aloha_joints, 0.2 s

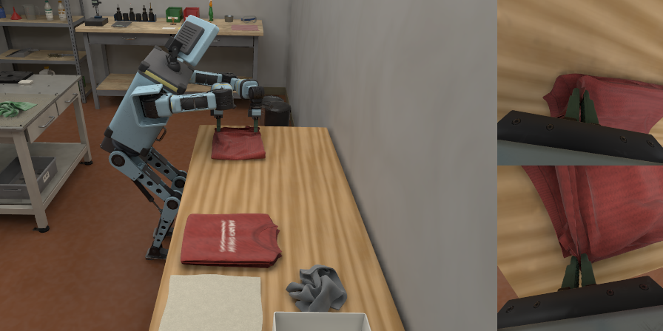R joints 130 4 -102 110 -83 88 -79, 361 7 44, 0 -21 -98, 5 -98 21, 6. L joints 111 14 -78 78 82 -88 66, 569 6 45, 1 -18 -98, 5 -98 18, 5. Torso joints 343. Base. Camera 543 -2153 1041, 0 87 -49, 100 2 2
[1.929, 0.238, -1.357, 1.369, 1.424, -1.528, 1.155, 0.04, 2.262, 0.072, -1.779, 1.916, -1.451, 1.543, -1.379, 0.05, 0.343, 0.000, 0.000, 0.000]

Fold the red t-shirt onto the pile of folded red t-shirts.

[1.921, 0.225, -1.368, 1.354, 1.410, -1.525, 1.153, 0.00, 2.246, 0.065, -1.793, 1.911, -1.470, 1.532, -1.376, 0.04, 0.343, 0.000, 0.000, 0.000]
